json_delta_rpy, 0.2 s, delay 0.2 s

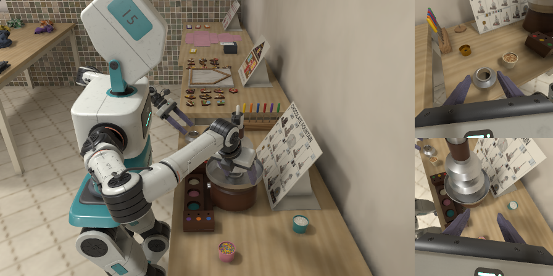R 456 -190 251, 25 43 -86, 87 -50 0, 80. L 261 452 68, 72 -25 -64, -32 -95 0, 78. Base. Camera 336 -1056 910, 1 86 -51, 100 -2 0

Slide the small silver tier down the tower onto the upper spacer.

{"left": {"position": {"x": 6.4, "y": -1.5, "z": -4.4}, "rotation": {"roll": 0.3, "pitch": 0.0, "yaw": 0.0}}}
